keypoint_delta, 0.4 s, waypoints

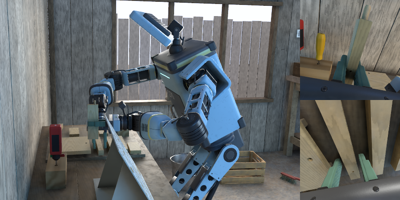R -219 568 1618, 8 94 -32, 98 -1 22, 38. L -241 425 1502, -99 1 -12, -12 1 99, 15. Base. Camera 1405, 0 21 98, 100 -2 0

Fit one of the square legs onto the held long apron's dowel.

R500504501525499503475500492 L500500500502500485498500515 B500500500
